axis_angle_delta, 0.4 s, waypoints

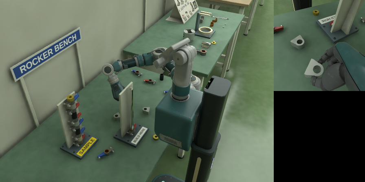R 435 -190 791, -28 -39 -88, -64 76 -13, 16, tips 15 25 124, 15 67 125, 7 44 64, -10 41 57, -22 41 52. Base. Camera -214 827 1825, 39 -68 -63, -87 -50 0

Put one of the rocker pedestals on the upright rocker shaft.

position: -0.5 1.0 7.5; rotation: -0.01 0.02 -1.00 18.4; gripper: 0.1; thumb: 0.2 1.7 -0.5; index: 0.3 -1.6 -0.5; middle: 0.0 0.1 -0.1; ring: 0.0 0.1 -0.2; little: 0.0 0.1 -0.1
